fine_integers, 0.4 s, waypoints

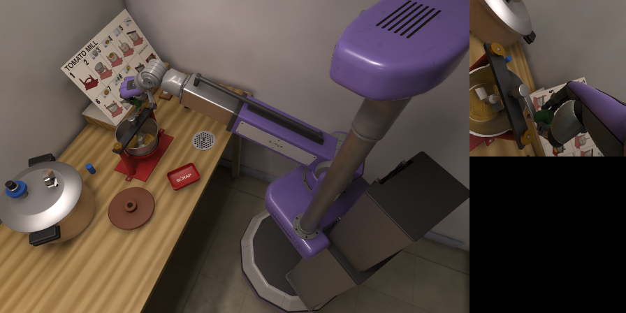R 644 431 261, 34 -20 -92, 54 84 2, 20, tips 16 29 121, 23 65 123, 6 64 122, -8 29 64, -17 31 56. Base. Camera -187 559 1069, 45 -31 -84, -55 -84 2
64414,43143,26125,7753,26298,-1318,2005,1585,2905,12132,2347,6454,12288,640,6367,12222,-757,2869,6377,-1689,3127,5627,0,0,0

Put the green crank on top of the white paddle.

64388,43208,25975,7759,26304,-1313,512,1925,5525,11020,2151,4864,11883,529,4985,11650,-791,2799,6331,-1609,3047,5741,16,13,0
